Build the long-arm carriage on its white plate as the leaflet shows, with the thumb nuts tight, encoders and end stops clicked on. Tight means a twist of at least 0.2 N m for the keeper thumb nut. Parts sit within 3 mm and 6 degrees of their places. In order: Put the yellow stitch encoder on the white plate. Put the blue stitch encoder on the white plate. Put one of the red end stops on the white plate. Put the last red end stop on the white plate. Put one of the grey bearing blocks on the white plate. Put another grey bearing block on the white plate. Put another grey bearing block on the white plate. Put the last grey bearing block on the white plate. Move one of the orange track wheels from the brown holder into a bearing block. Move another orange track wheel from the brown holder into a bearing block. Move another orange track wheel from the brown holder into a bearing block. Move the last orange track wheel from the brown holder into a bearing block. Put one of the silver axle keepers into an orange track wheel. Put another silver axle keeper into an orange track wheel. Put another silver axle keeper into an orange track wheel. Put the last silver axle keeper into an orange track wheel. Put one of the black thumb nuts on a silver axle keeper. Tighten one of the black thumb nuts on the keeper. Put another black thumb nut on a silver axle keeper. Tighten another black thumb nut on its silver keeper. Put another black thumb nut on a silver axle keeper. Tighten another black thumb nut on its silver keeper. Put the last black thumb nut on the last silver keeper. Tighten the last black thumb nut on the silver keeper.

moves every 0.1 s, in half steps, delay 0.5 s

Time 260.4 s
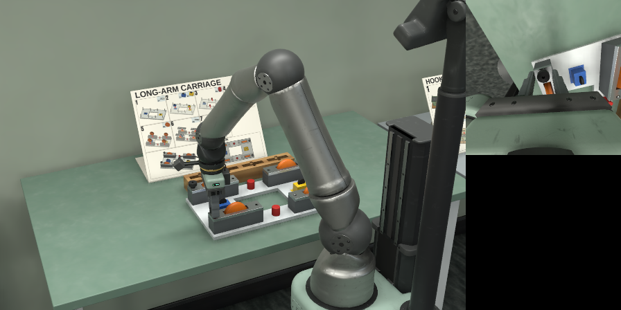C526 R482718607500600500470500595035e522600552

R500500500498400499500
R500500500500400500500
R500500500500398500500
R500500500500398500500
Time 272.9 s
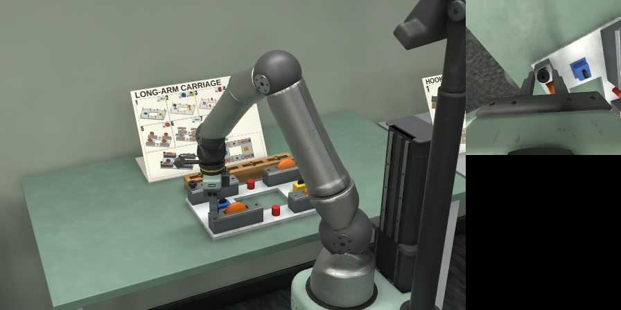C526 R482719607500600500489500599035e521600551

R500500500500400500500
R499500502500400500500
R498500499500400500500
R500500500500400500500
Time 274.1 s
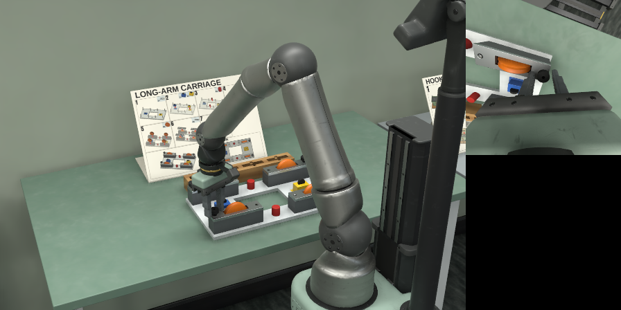C526 R482719607500600500437500422035e530599560

R502500501500398500500e517500517
R500500500500400500500
R500500500500408500500
R498500499500442500500
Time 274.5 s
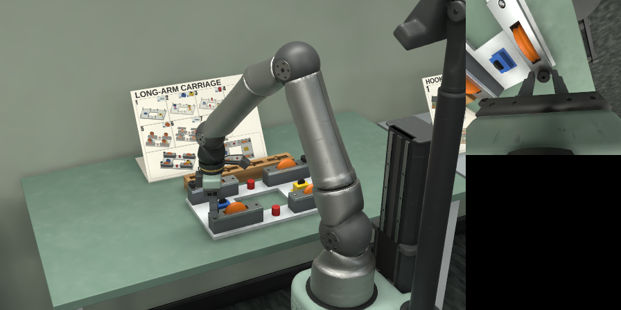C526 R482719607500600500511500401035e532599562

hold
R500500500
R501500498500500500500
hold
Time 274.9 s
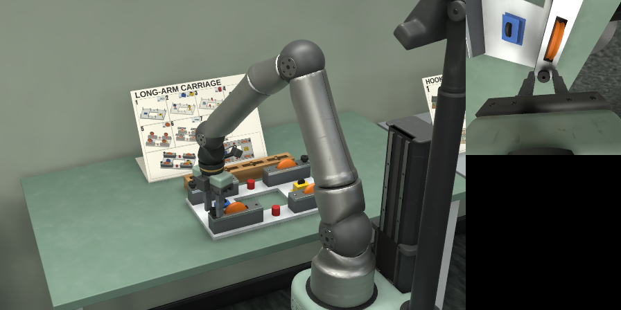C526 R482719607500600500578500437035e534600566

R500500500500500500465
hold
hold
hold
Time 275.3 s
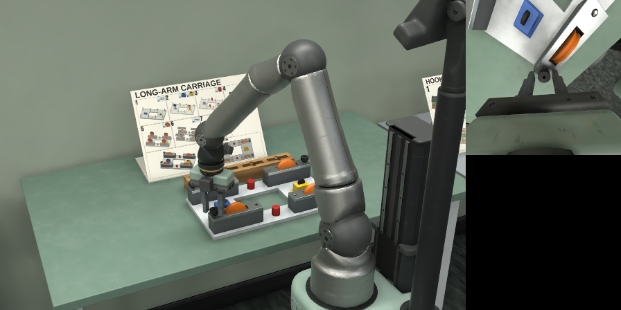C526 R481719607500600500591500459035e535600566

R499500502499508502500
R499500502499544502500
R499500502502582501500
R499500502502600501500
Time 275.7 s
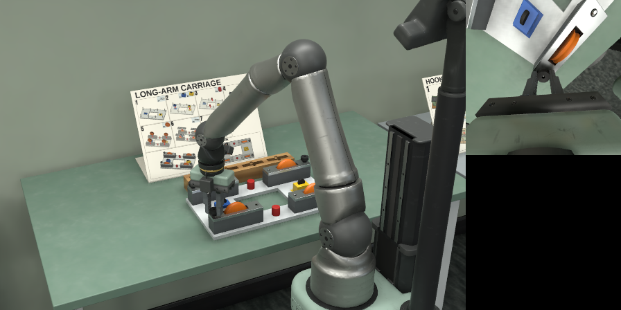C526 R482719607501600500591499459023e535600566

R499500502500602500500
R499500502500600500500
R499500502500600500500
R501500503500600500500
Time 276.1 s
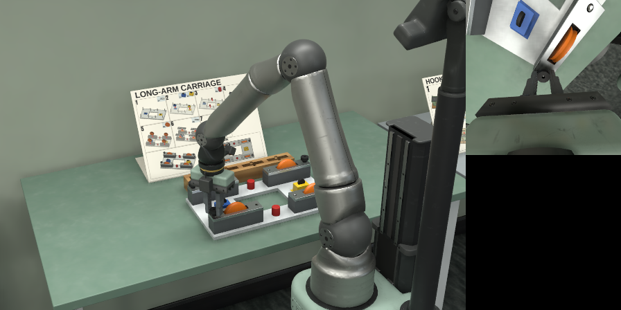C526 R482719607500600500584500446023e535600566

R502500501500602500500
R502500501500602500500
R502500501501600498500
R502500501501600498500
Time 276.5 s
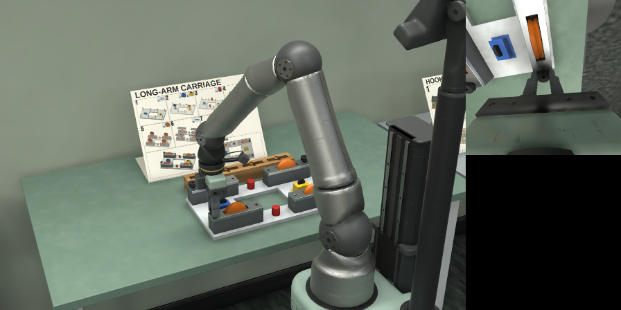C526 R482719607500600500522500403023e532599563

R502500501500602500500e494500493
R500500500500602500500
R500500500500600500500
R501500498500600500500
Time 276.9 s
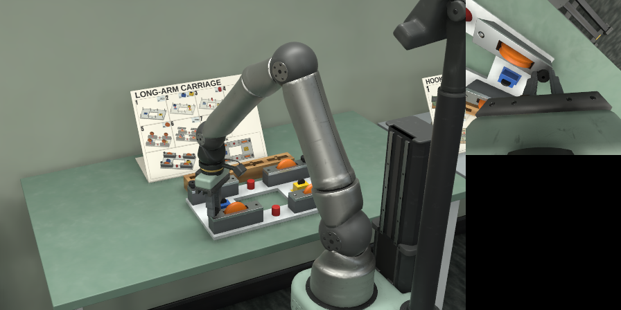C526 R482719607500600500447500415023e530599560

R501500498500600500500
R501500498500602500500
R501500498500602500500
R501500498500600500500
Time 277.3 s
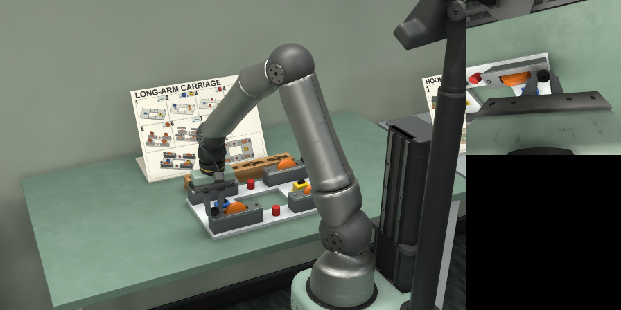C526 R482719607500600500403500478023e527599558

R499500497500600500500
R498500499500602500500e488504491
R498500499500602500500
R498500499500600500500
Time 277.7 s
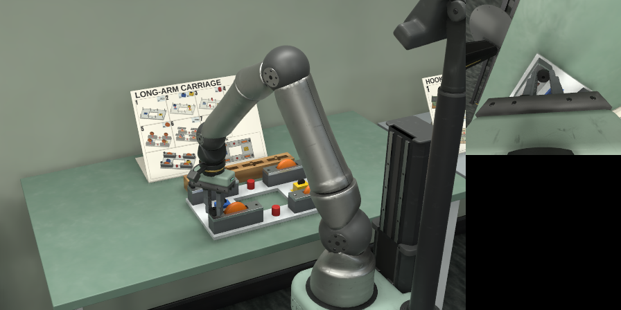C526 R482719607500600500415500553023e525600555

R498500499500592500500
R498500499500558500500
R498500499500520500515
R498500499500502500512
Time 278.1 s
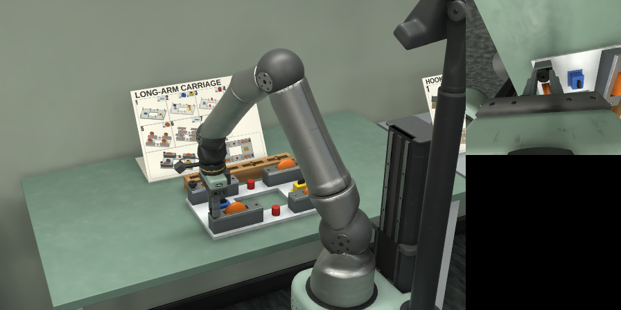C526 R482719607500600500478500598023e522600552

hold
hold
R500500500500492500500
R500500500500456500500
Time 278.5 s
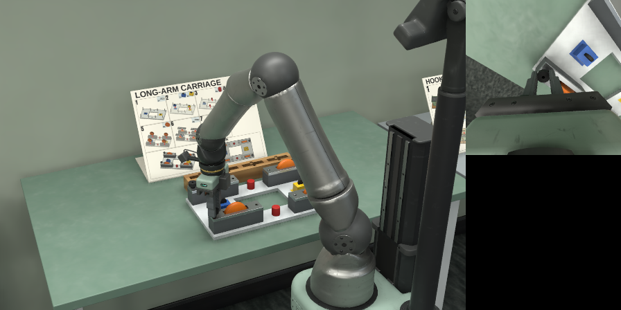C526 R482719607500600500540500592023e519601549

R502500501500418500500
R502500501498402499500
R500500500498400499500
R500500500500398500500
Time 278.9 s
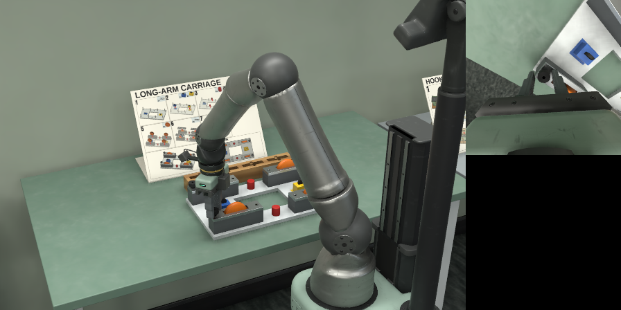C526 R482719607500600500541500591035e519601549

R502498501500398500500
R500500500500400500500
R500500500500400500500
R500500500500398500500
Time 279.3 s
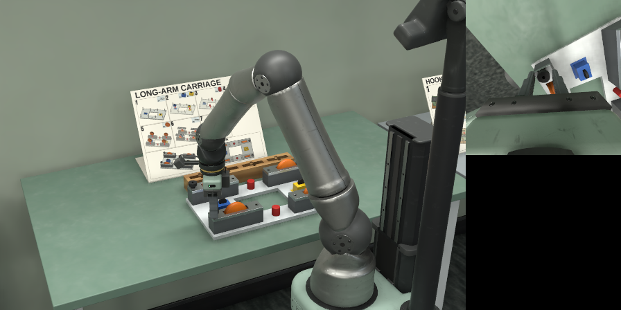C526 R482719607500600500490500599035e521601551

R499500502500400500500
R499500502498400499500
R500500500498400499500e517498517
R500500500500398500500
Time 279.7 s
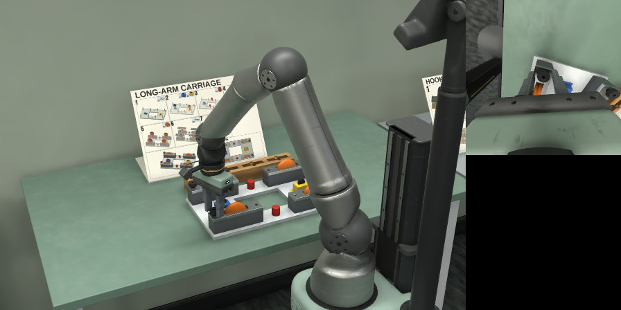C526 R482719607500600500422500563035e524600554

R500500500500398500500
R500500500500400500500
R499500502500400500500
R500500500500400500500
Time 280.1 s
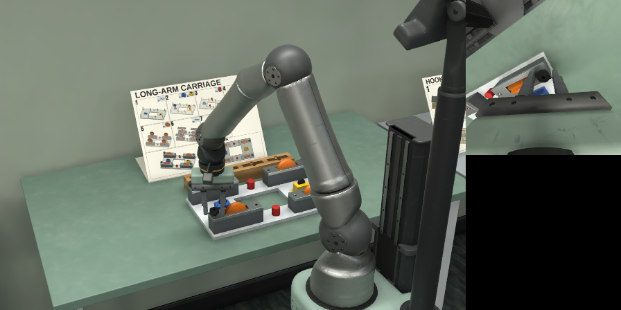C526 R482719607500600500401500490035e526600557

R500500500500400500500
R500500500500398500500
R498500499500398500500
R498500499500400500500
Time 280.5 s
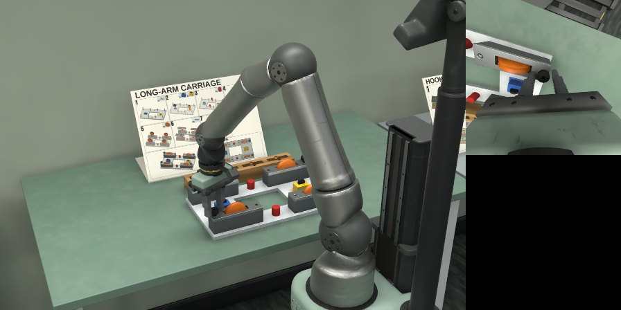C526 R482719607500600500437500422035e530599560

R500500500500400500500
R500500500500398500500
R500500500500406500500
R500500500500444500500e510502513
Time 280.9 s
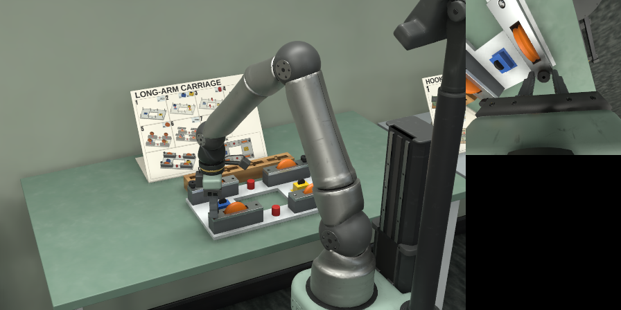C526 R482719607500600500511500401035e532599562

R500500500500482500500
hold
R500500500500500500500
R500500500500500500465
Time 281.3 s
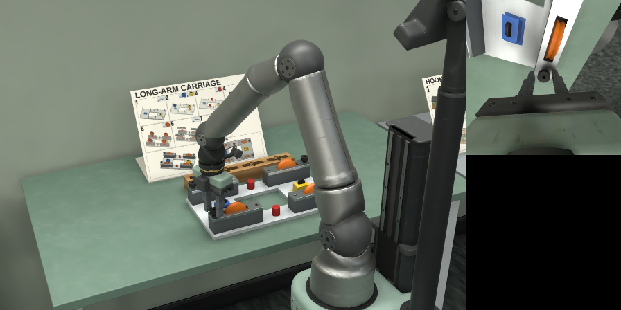C526 R481719607500600500578500437035e534600565

hold
hold
hold
hold
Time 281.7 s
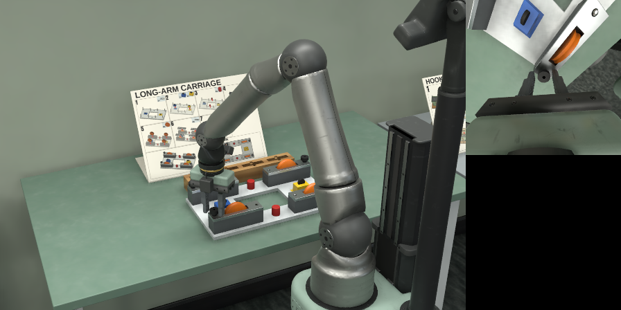C526 R481719607500600500591500459035e535600566

hold
R497500501500544500500
R497500501500588500500
R497500501500600500500
R499500502500602500500
R499500502500604500500
R499500502500602500500
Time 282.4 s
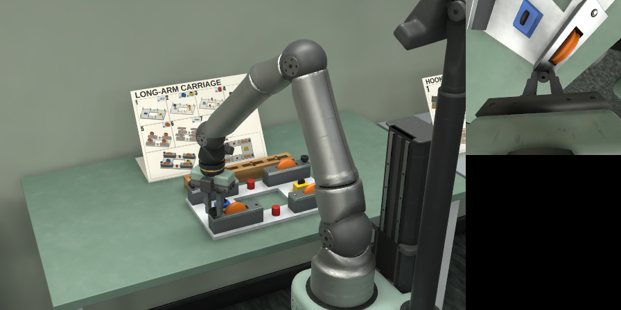C526 R482719607500600500591500459023e535600566

R499500502500602500500
R499500502500604500500
R499500502500604500500
R499500502500602500500
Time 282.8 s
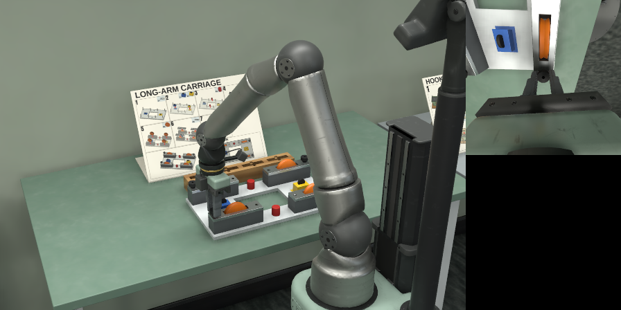C526 R482719607500600500542500409023e533599564

R500500500500602500500
R500500500500602500500e492500493
R500500500500602500500
R500500500500602500500
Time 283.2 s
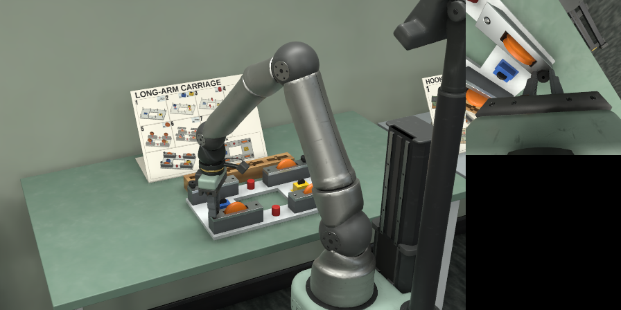C526 R482719607500600500465500406023e530599561

R500500500500602500500
R500500500500600500500
R500500500500600500500
R500500500500602500500
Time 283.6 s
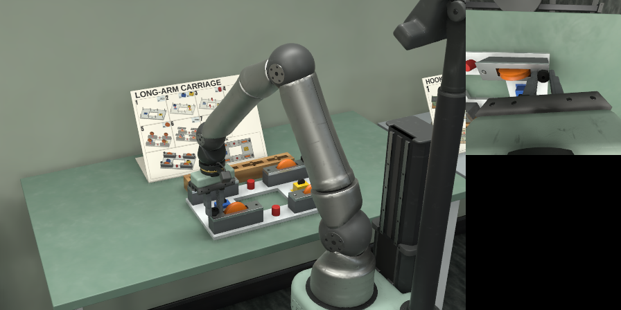C526 R482719607500600500409500459023e528599558

R500500500500602500500
R500500500500600500500
R500500500500602500500e491502490
R500500500500602500500
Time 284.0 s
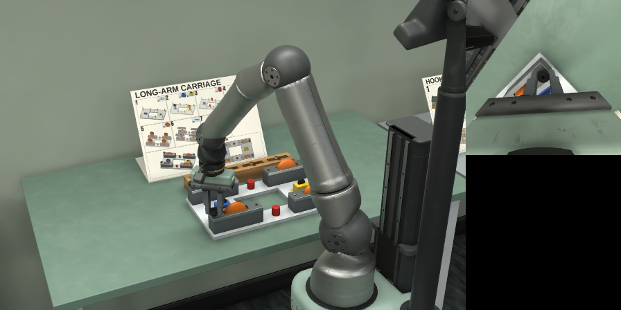C526 R482719607500600500406500535023e525600556

R500500500500602500500
R500500500500596500500
R500500500500560500500
R500500500500522500500
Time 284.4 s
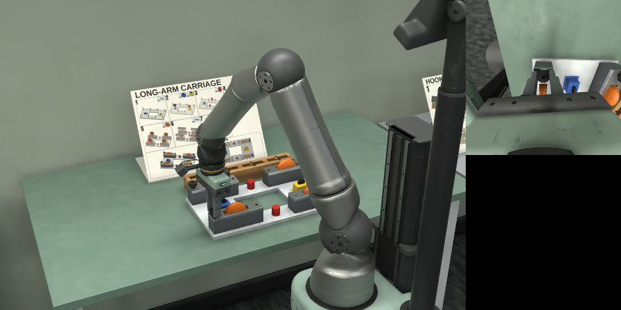C526 R482719607500600500458500591023e522600552

hold
hold
R500500500500540500500
R500500500500570500500
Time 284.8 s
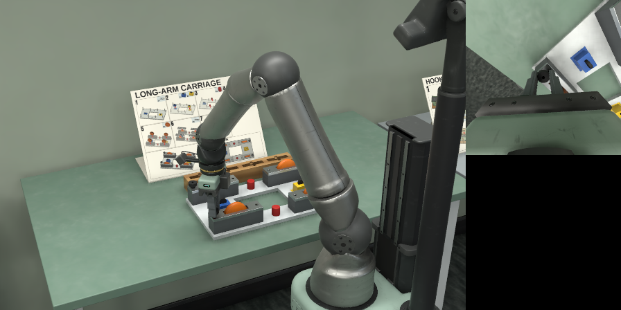C526 R482719607500600500532500595024e519601550

R498500499500550500500
hold
R501500498
hold
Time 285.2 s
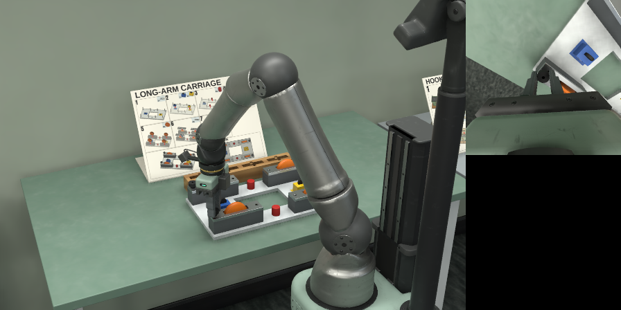C526 R482719607500600500540500592024e519601549

R501500498500502500514
hold
hold
hold
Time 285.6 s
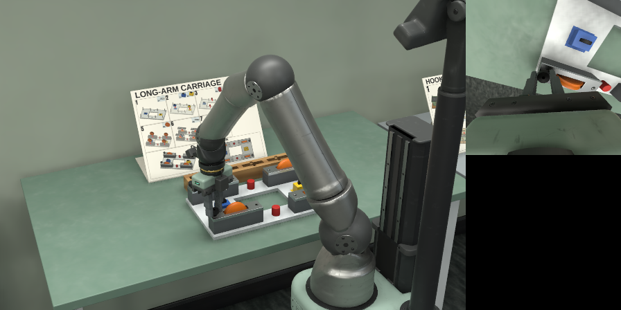C526 R482719607500600500568500573025e517602547

R500494500
R500464500
R502430494
R507412481
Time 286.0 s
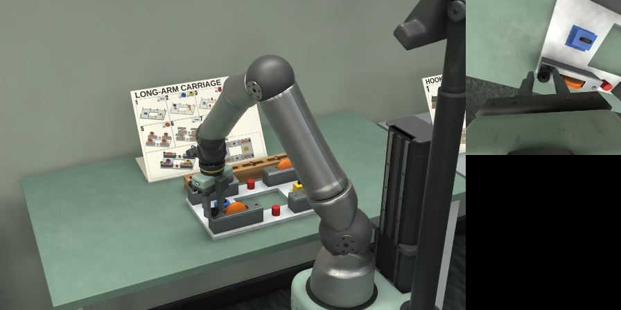C526 R482719607500600500569500573039e517602547

R514412471
R513432473
R510452480e536490480
R506462485e516496472
R505462483e514496471
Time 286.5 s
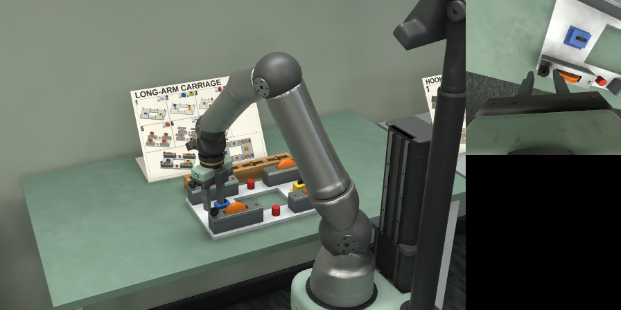C526 R482711606500600500569500573039e522599545

R506460485500500500521e514496471
R507458483e513498468
R507458481e509500467
R506466485e502502468
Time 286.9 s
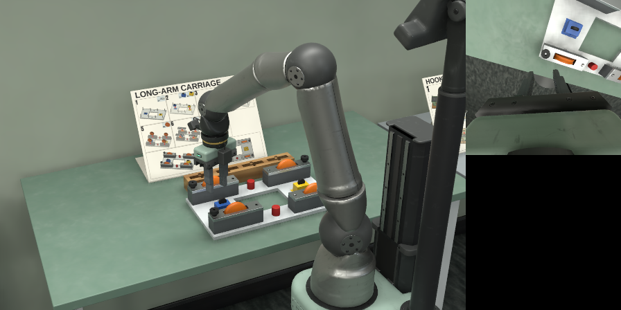C526 R485695601500600500569500572039e537594540

R503482493
hold
hold
hold
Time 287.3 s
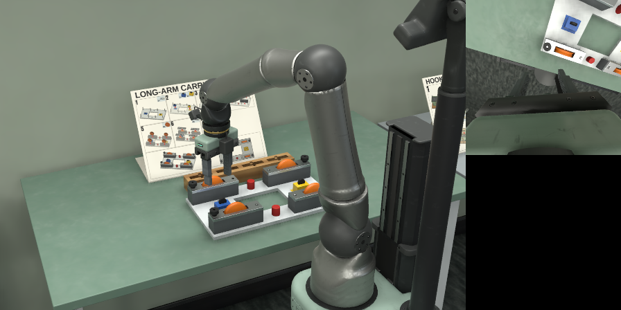C526 R486686598499600500569500573060e541593534

hold
hold
hold
hold
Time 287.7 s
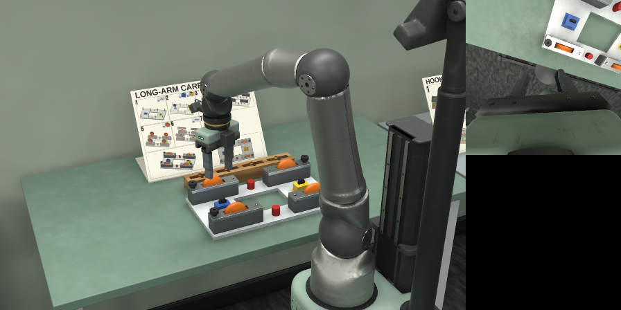C526 R487681596499600500569500573060e541593529

hold
hold
hold
hold
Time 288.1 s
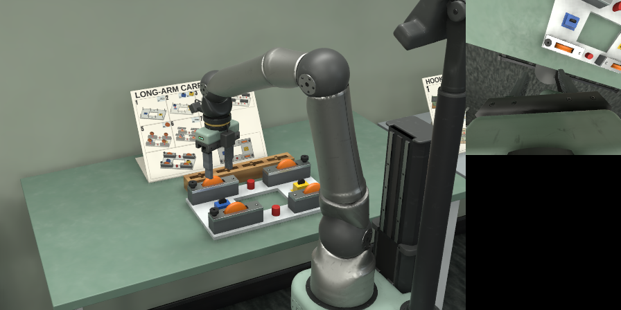C526 R487681596500600500569500573060e541593529

hold
hold
hold
hold
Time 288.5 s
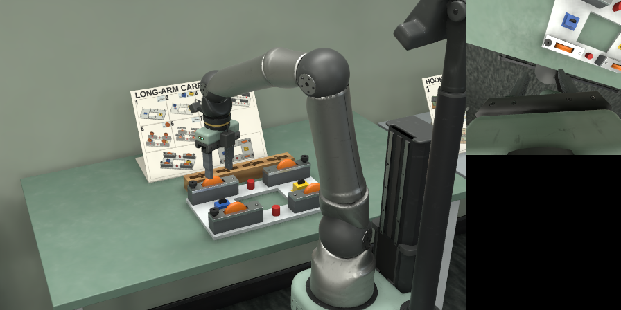C526 R487681596500600500569500573060e541593529

done
